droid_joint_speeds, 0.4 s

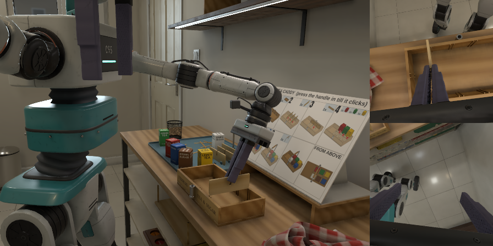R joints 165 74 -125 117 124 -115 45, 288 -359 417, 0 0 -100, 0 -100 0, 128. L joints 78 -1 -88 37 105 -92 -114, 499 -9 104, -38 -21 -90, -49 87 0, 4. Torso joints 400. Base. Camera 454 -798 432, -11 97 -21, 99 11 1

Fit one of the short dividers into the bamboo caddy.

[0.00, 0.00, 0.00, 0.00, 0.00, 0.00, 0.00, 0.00, -0.06, -0.05, 0.00, -0.11, -0.03, 0.03, -0.07, 1.00, 0.000, 0.000, 0.000, 0.000]
